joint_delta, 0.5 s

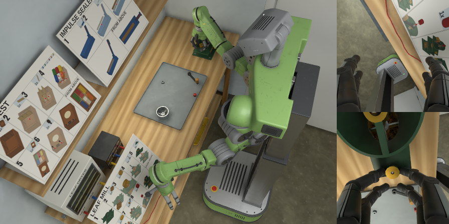R joints 36 -5 77 40 122 146 -82, 449 -461 129, 0 1 -100, -98 21 0, 28, tips 18 -23 147, 18 22 147, -18 16 146, -18 -15 146. L joints 48 -38 92 63 106 164 -157, 310 451 148, 0 0 -100, 82 -58 0, 126, tips 18 74 147, 18 -74 147, -18 -74 147, -18 74 147. Torso joints 753. Base. Camera 37 808 1580, 25 -46 -85, -93 -36 -8

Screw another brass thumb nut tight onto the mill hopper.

R500499501500500500500477t500530487i500461480m500468482r500533482 L500501499500500500500500 B500500500
